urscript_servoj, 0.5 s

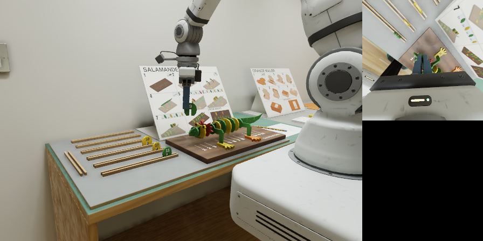R joints -4 18 121 1 41 -46, 490 31 157, 0 1 -100, 76 -65 0, 4. Torso joints 546. Base. Camera -97 521 293, 76 -61 -24, -62 -78 2
servoj([-0.0694, 0.3124, 2.1151, 0.0091, 0.7120, -0.8048])
rq_move(246)
set_torso([0.546])
set_base([0.000, 0.000, 0.0000])

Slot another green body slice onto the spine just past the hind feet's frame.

servoj([0.1850, 0.2993, 2.1371, -0.0005, 0.7032, -0.6670])
rq_move(255)
set_base([0.000, 0.000, 0.0001])
